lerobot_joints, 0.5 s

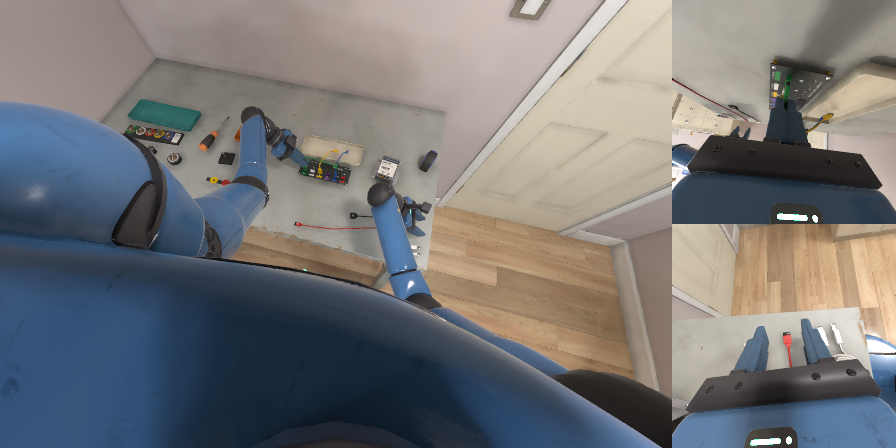R joints -34 13 84 -44 -110 -80, 477 -126 57, 15 -69 -71, -98 -22 0, 47. L joints 30 34 52 39 -103 -110, 571 344 59, 7 -66 -75, 99 11 0, 4. Torso joints 676. Camera 85 22 797, 37 14 -92, 37 -93 0
{"right_j1.pos": -33.9, "right_j2.pos": 13.0, "right_j3.pos": 83.8, "right_j4.pos": -44.4, "right_j5.pos": -109.8, "right_j6.pos": -79.7, "right_grip.pos": 50, "left_j1.pos": 30.1, "left_j2.pos": 34.3, "left_j3.pos": 52.4, "left_j4.pos": 38.7, "left_j5.pos": -103.2, "left_j6.pos": -110.2, "left_grip.pos": 4, "t1.pos": 675.6}

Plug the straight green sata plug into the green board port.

{"right_j1.pos": -33.9, "right_j2.pos": 13.2, "right_j3.pos": 83.3, "right_j4.pos": -44.4, "right_j5.pos": -109.7, "right_j6.pos": -79.6, "right_grip.pos": 50, "left_j1.pos": 30.2, "left_j2.pos": 35.0, "left_j3.pos": 49.2, "left_j4.pos": 38.4, "left_j5.pos": -101.0, "left_j6.pos": -111.4, "left_grip.pos": 0, "t1.pos": 675.3}
